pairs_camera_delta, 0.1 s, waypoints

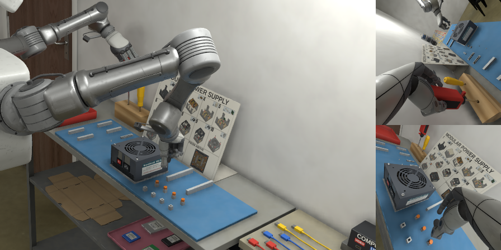R -67 127 1682, -9 91 41, 32 -36 87, 6, tips 17 35 122, 18 67 124, 7 47 81, -11 44 71. L -254 -252 2162, 32 74 60, -66 -28 70, 36, tips 14 -22 134, 25 -74 136, 7 -74 135, -11 -73 131. Base. Camera 922, 9 -91 -41

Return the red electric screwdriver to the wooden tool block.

R: position x=+1 y=+1 z=+0 rotation rx=+0.0 ry=+0.4 rz=+0.1 grip=+1 thumb thumb_x=+0 thumb_y=+0 thumb_z=+0 index index_x=+0 index_y=+0 index_z=+0 middle middle_x=+0 middle_y=+0 middle_z=+0 ring ring_x=+0 ring_y=+0 ring_z=-1 | L: position x=-1 y=+14 z=+6 rotation rx=+0.1 ry=-0.1 rz=+0.2 grip=-15 thumb thumb_x=+0 thumb_y=-34 thumb_z=-11 index index_x=-2 index_y=+19 index_z=-6 middle middle_x=-1 middle_y=+11 middle_z=-4 ring ring_x=+0 ring_y=+4 ring_z=-1 | base forward=+0 left=+0 turn_left=+0.0
